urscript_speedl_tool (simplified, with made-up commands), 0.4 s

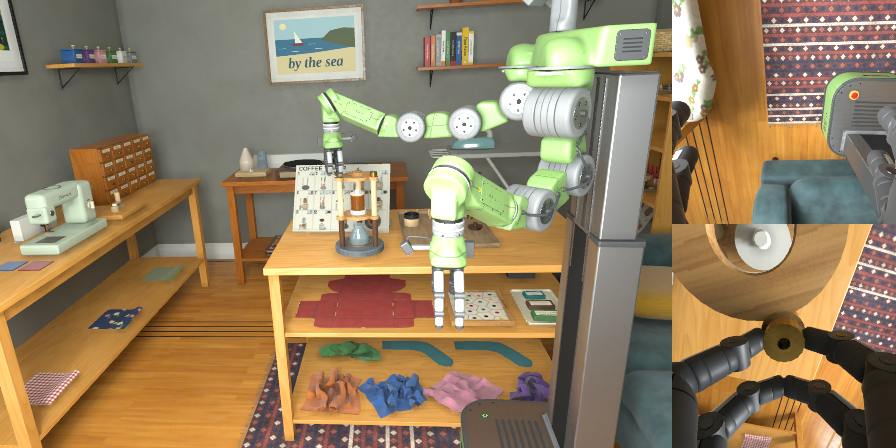R -27 373 1767, 0 100 0, 18 0 -98, 20, tips 19 -18 145, 18 18 146, -18 4 141, -18 -5 141. L 197 466 892, -1 100 0, 14 0 99, 126, tips 18 74 147, 18 -74 147, -18 -74 147, -18 74 147. Base. Camera 685, -2 31 95, 100 5 0

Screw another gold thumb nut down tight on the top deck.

right: speedl(in_tool([0.018, -0.035, 0.000, -0.01, -0.01, 2.21]), a=5)
right: rq_move(244)
right: set_thumb([0.000, 0.000, 0.000])
right: set_index([0.000, 0.000, 0.000])
right: set_middle([0.000, 0.000, 0.000])
right: set_ring([0.000, 0.000, 0.000])
left: speedl(in_tool([0.000, 0.000, 0.000, 0.00, 0.00, 0.00]), a=5)
left: rq_move(0)
left: set_thumb([0.000, 0.000, 0.000])
left: set_index([0.000, 0.000, 0.000])
left: set_middle([0.000, 0.000, 0.000])
left: set_ring([0.000, 0.000, 0.000])
set_base([0.000, 0.000, 0.000])
